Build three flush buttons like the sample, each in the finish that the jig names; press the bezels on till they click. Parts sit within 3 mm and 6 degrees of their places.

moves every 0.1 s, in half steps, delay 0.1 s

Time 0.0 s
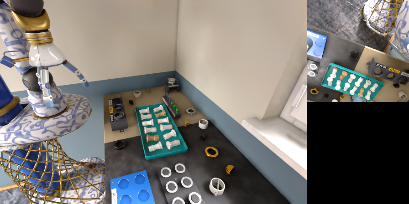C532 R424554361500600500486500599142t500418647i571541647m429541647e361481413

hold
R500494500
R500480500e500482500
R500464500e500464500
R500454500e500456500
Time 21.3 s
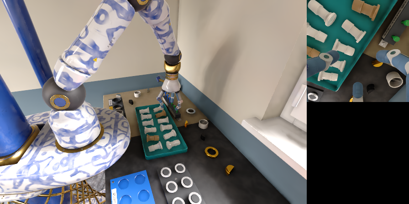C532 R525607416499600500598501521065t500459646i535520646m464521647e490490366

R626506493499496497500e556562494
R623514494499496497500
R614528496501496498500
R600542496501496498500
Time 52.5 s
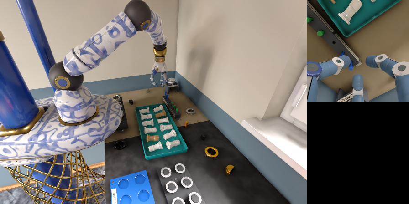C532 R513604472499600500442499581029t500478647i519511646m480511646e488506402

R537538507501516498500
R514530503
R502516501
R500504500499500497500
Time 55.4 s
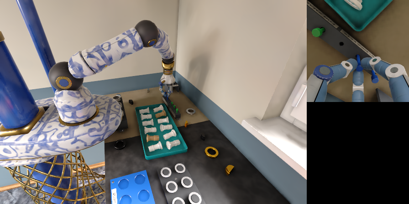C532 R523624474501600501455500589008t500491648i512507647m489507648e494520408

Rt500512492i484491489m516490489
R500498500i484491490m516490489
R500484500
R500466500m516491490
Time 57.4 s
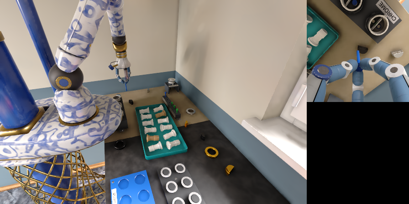C532 R454594466500600500455500589006t500491646i511506646m490506646e462481402

R424528492
R452532494
R478524496
R494512499
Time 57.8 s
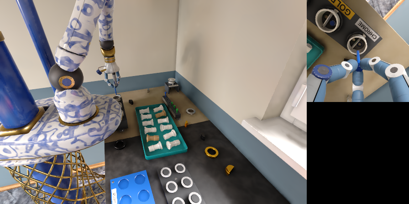C532 R439600464500600499455501589006t500491646i511506646m490506646e456480408

hold
hold
hold
R500514500504500502500
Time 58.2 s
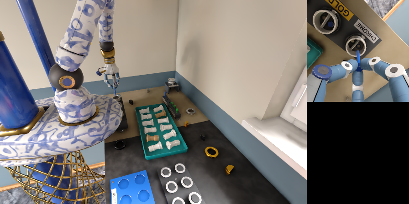C532 R439601464500600500455500589006t500491646i511506646m490506646e457480409

R501528498507500504500
R501540498507500504500
R498546499505500503500
R498540499504500502500
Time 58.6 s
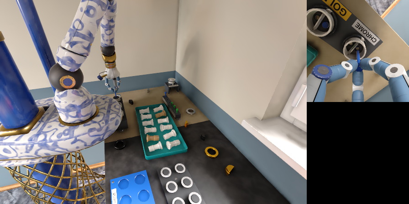C532 R439608464498600504455496589006t500491646i511506646m490506646e458482412

R501528498
R501520498
R498516499
R500512500
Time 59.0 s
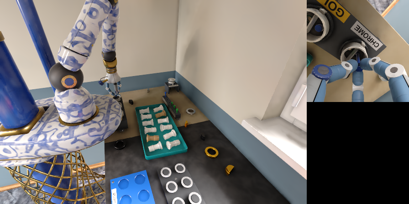C532 R439614464497600505455495589006t500491646i511506646m490506646e460485417

R500508500
hold
hold
hold
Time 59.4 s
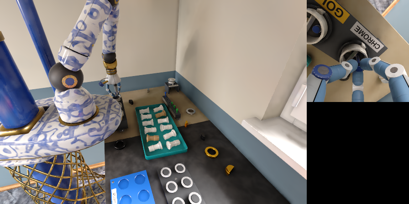C532 R439616464498600505455495589006t500491646i511506646m490506646e459486418

Rt500506497i492496495m508495495
Rt500501500i499500500m501500500
Rt500499500i501500500m499500500
Rt500498500i501500500m499501500
Rt500498499i502501499m499501499
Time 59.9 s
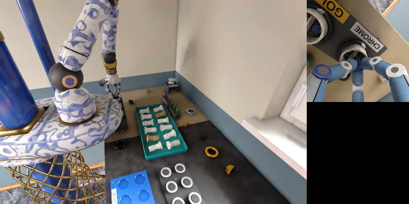C532 R439616464498600505455495589010t500490647i512507647m488507647e459486418

Rt500497499m498501499
Rt500491500i507504500m493504500
Rm494503500
Ri504502501
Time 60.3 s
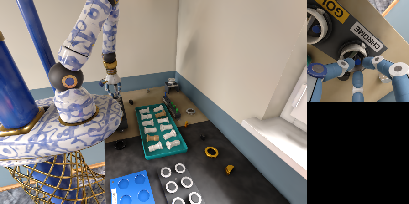C532 R439616464498600505455495589019t500484646i516509646m484509646e459486418

Rt500497500
hold
hold
hold
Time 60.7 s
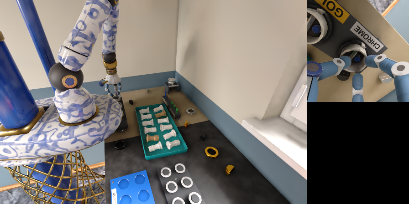C532 R439616464498600505455495589026t500479646i519510647m482510646e459486418

hold
hold
hold
hold
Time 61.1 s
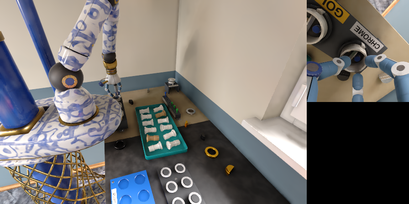C532 R439616464498600505455495589026t500479646i519510647m482510646e459486418

hold
R500480500t500498500i501501500m499501500
R506460501m498501500
R537448507
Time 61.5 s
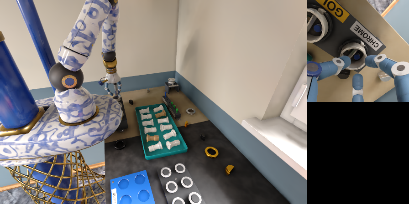C532 R439613464498600505455495589028t500478646i519511647m481511646e459485417

R572448517498500499500e534498450
R601462525
R619480530498500499500
R625492532
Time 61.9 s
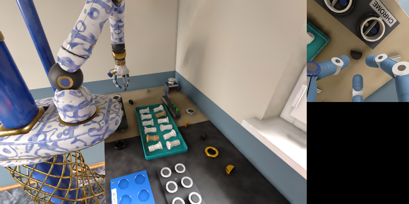C532 R456603468498600504455495589030t500477646i520511647m480511646e465484407

R629496532497500496500
R627498531
R629500532499500497500e552554503
R629502532499500497500
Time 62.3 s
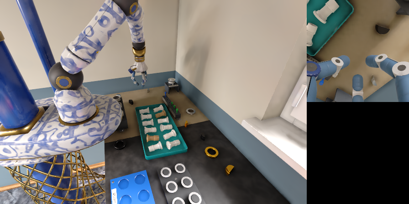C532 R484603475498600502455497589030t500477646i520511647m480511646e477493406

R629504532
R625512532499500497500
R616520528497500496500
R585534522
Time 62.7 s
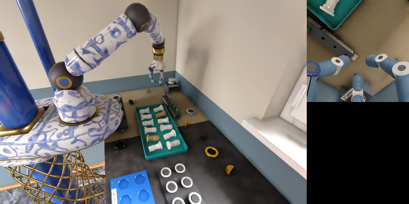C532 R511605482498600501455498589030t500477646i520511647m480511646e487507409

R549542513
R522532506
R506516501
R500506500
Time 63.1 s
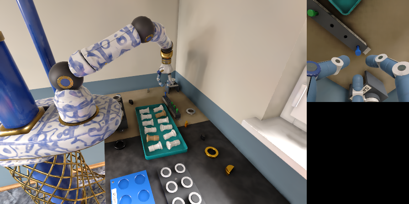C532 R521612484499600500455500589030t500477646i520511647m480511646e490517414

hold
hold
R497514501
R496528500501502498500
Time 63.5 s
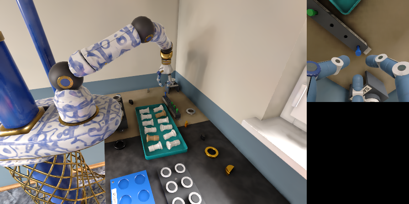C532 R521612484500600500455500589030t500477646i520511647m480511646e490517414

R498538499e508520502
R498542499
R500538500
R500528500
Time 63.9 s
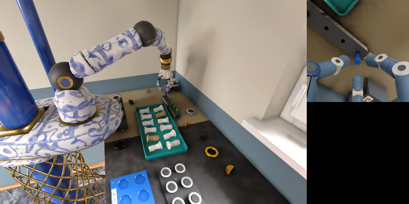C532 R520621484500600500455500589030t500477646i520511647m480511646e492521415

R500516500
R500510500
hold
hold
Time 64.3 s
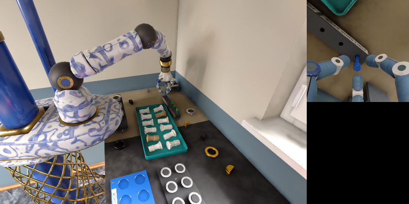C532 R520625484501600500455500589030t500477646i520511647m480511646e492523416

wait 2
Rt500502500i497498500m502499500
Rt500504500i495497500m504498500
Rt500504500
Rt500504500i495497499m504498500
Rt500504500i495497499m504498500
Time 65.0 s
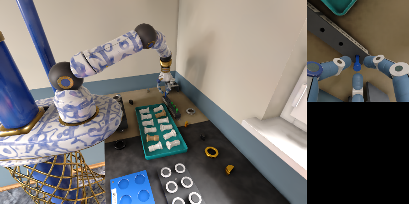C532 R520625484501600500455500589023t500480646i516509647m483510646e492523416

Rt500504500i495497500m504498500
Rt500504500i496498500m504498500
Rt500504500i496498500m504498500
Rt500504500i495498500m504498500
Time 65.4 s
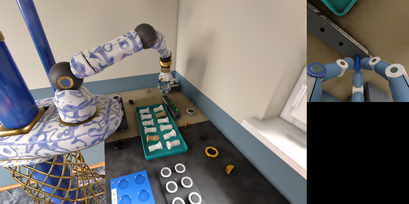C532 R520625484501600500455500589013t500485646i511506647m487508647e492523416

Rt500502500i496498500m502499500
Rt500504498i494497497m506496497
Rt500508495i489493492m512493492
R500498500t500510494i487492490m515491490
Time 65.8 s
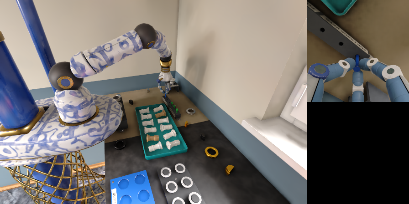C532 R520624484501600500455500589009t500487647i509505647m488507647e492523416

R500484500m514492492
R501466498t500510495i488493492
R499440497
R495418497m514492492
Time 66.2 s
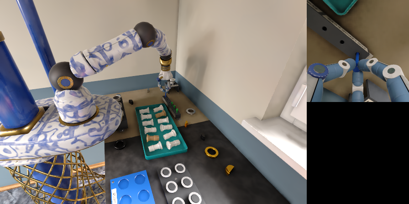C532 R520621484501600500455500589006t500488646i508504646m489506646e492521415

R475404492t500511495i487493492m515492491
R452402485t500512494i486492491m515491490e475430470
R425422476497500501500e467426464
R401446469e460426464
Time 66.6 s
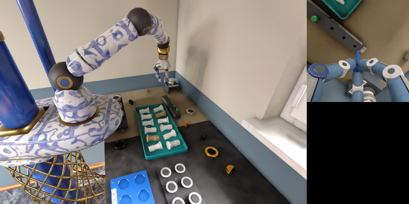C532 R515601482501600501455500589006t500488646i508504646m489506646e487508410

R390470466
R387486462
R383496461499500502500
R381500461
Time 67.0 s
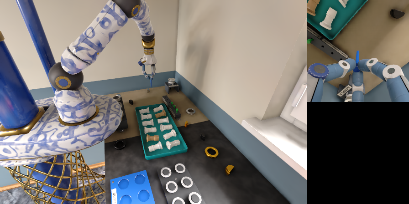C532 R493593475501600501456500590006t500488646i508504646m489506646e477493403

R381502461
R383506462499498502500e451462491
R389510463e454470498
R397516465499500502500e456476503
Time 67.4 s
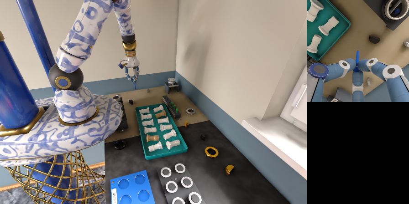C532 R467593467502600501455500589006t500488646i508504646m489506646e465482400

R418522473e470486512
R442526482e486496515
R471520490
R491512496
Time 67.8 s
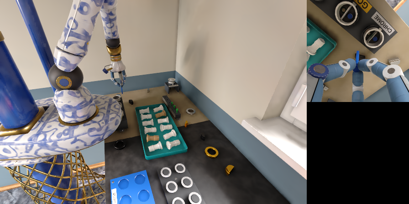C532 R449597461502600501455500589006t500488646i508504646m489506646e457478402

R498504499
hold
R499500502
hold
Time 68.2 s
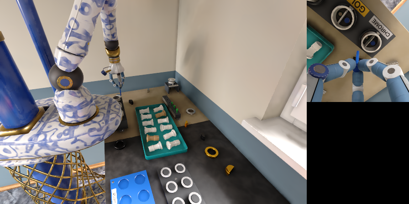C532 R448599461501600500455500589006t500488646i508504646m489506646e458478403

R500500500 B500499500
B500493500
B499482500
B498470499
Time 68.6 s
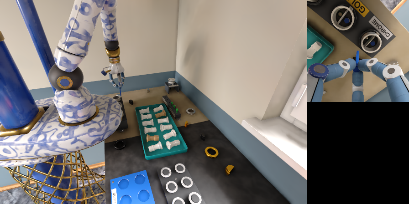C532 R448599460501600500455500589006t500488646i508504646m489506646e458479402

B497460499
B497454499
B497452500
B497454500
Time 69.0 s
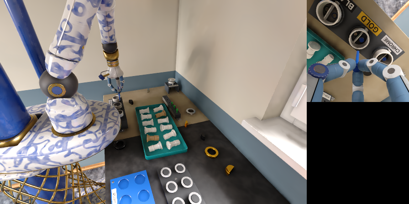C532 R449599443501600500455500589006t500488646i508504646m489506646e459479386

B497459499
Ri487492492m514490491 B498467499
B498477500
hold
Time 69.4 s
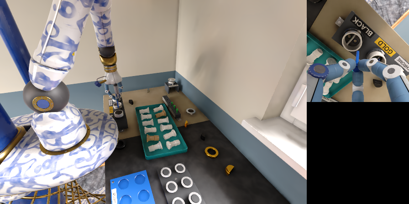C532 R450599425501600501456500590006t500488646i508504646m489506646e460479368

hold
hold
hold
hold
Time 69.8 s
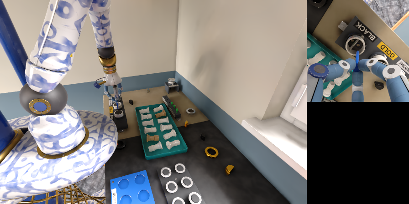C532 R450599423501600500455500590006t500488646i508504646m489506646e460479365

hold
hold
hold
R499512502498500499500
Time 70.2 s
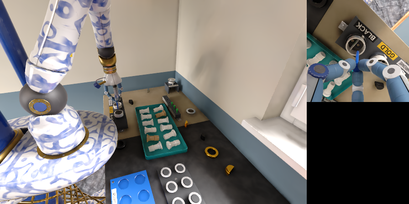C532 R450599423501600500455500590006t500488646i508504646m489506646e460479365

R497526505495500496500
R496540507494500495500
R496546505495500496500
R496542503
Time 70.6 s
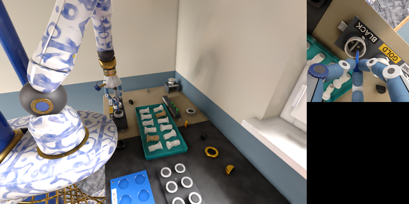C532 R450604424503600497456504590006t500488646i508504646m489506646e461481371

R499534502
R500526500
R500518500
R498514499
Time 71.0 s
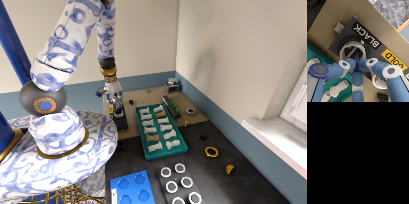C532 R450613424504600496456505589006t500488646i508504646m489506646e463486378

R500512500
R500508500
hold
hold
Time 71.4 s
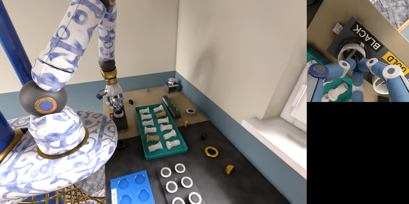C532 R450616424504600496456505589006t500488646i508504646m489506646e464487380

hold
R500486500
R501472498
R501460498
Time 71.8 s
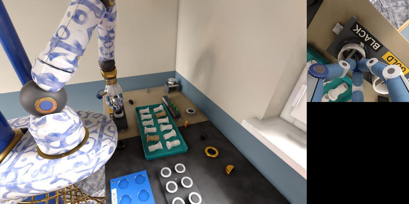C532 R449614424504600496456505589006t500488646i508504646m489506646e463486379

R500454500
R500454500
R501458498
R501472498
